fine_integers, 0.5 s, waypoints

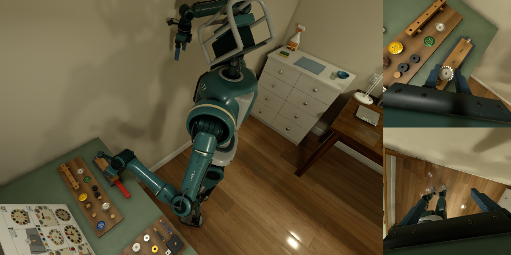R 328 -267 1274, 8 -2 -100, 0 -100 2, 110. L 466 336 911, 56 -4 -83, -7 -100 0, 35. Base. Camera 31 741 1810, 11 -67 -73, -95 -28 11
32821,-26741,127404,31160,-47,1282,11000,46612,33567,91123,29821,-998,9065,3485,0,0,0

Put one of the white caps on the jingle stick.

32856,-26770,127420,31159,-47,1283,11000,46619,33599,89913,29825,-994,9071,2997,-3,0,-4
